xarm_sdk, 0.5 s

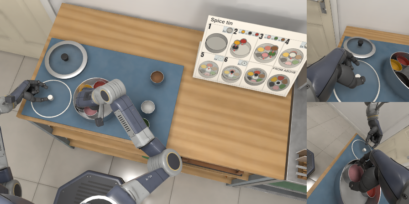R 441 -8 117, 0 1 -100, -6 100 1, 35, tips 15 12 124, 15 79 126, 6 45 62, -10 43 56, -22 42 51. L 474 206 83, 23 -65 -72, -94 -34 0, 22, tips 15 -21 125, 15 -73 126, 6 -43 75, -9 -40 66, -22 -39 60. Base. Camera 164 -326 1212, 31 7 -95, 23 -97 0
right.set_servo_cartesian([441.5, -7.7, 116.7, 179.6, -0.2, -176.7])
right.set_gripper_position(312)
right.move_thumb(15.1, 11.9, 124.5)
right.move_index(15.1, 78.8, 125.6)
right.move_middle(6.3, 45.4, 62.4)
right.move_ring(-10.0, 43.2, 55.7)
right.move_little(-21.9, 41.5, 51.0)
left.set_servo_cartesian([473.9, 206.3, 82.9, 179.8, -44.0, -70.0])
left.set_gripper_position(194)
left.move_thumb(15.0, -21.1, 124.9)
left.move_index(15.2, -72.6, 125.7)
left.move_middle(6.3, -43.3, 74.5)
left.move_ring(-9.5, -39.9, 65.5)
left.move_little(-21.5, -39.1, 60.1)
base.move(0.0, 0.0, 0.0)

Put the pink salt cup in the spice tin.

right.set_servo_cartesian([438.3, -4.1, 62.6, 179.7, -0.2, -176.6])
right.set_gripper_position(178)
right.move_thumb(15.8, 22.8, 123.5)
right.move_index(15.6, 68.2, 124.4)
right.move_middle(6.3, 45.5, 62.3)
right.move_ring(-10.3, 42.6, 55.6)
right.move_little(-21.5, 41.6, 51.2)
left.set_servo_cartesian([474.0, 206.2, 82.9, 179.8, -44.0, -70.0])
left.set_gripper_position(187)
left.move_thumb(15.2, -21.1, 124.9)
left.move_index(15.0, -71.8, 124.9)
left.move_middle(6.1, -43.4, 74.5)
left.move_ring(-9.6, -40.7, 66.0)
left.move_little(-20.8, -39.4, 59.7)
